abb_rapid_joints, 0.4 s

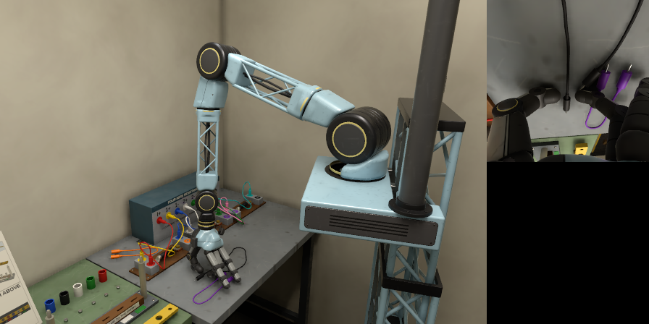R joints 21 66 9 118 -38 0 -137, 532 -58 5, -2 16 -99, -93 36 7, 23, tips 0 -24 158, 30 125 157, 0 22 160, -30 125 157. Torso joints 736. Base. Camera 78 1042 832, 26 -91 -32, -96 -28 1
MoveAbsJ [20.7,66.4,9.0,117.7,-38.3,-0.2,-137.3], vmax, fine, tool0;
g_MoveTo 23.3;
Set_thumb [0.0,-24.3,157.6];
Set_index [30.3,124.6,157.2];
Set_middle [0.0,22.3,160.1];
Set_ring [-30.3,124.8,156.9];
Set_torso [735.8];
Set_base [0.0,0.0,0.0];

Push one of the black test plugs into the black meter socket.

MoveAbsJ [21.2,66.6,9.2,117.6,-38.4,0.2,-137.4], vmax, fine, tool0;
g_MoveTo 17.4;
Set_thumb [0.0,-20.4,157.7];
Set_index [30.3,125.2,156.7];
Set_middle [0.0,17.3,160.1];
Set_ring [-30.3,124.8,157.0];
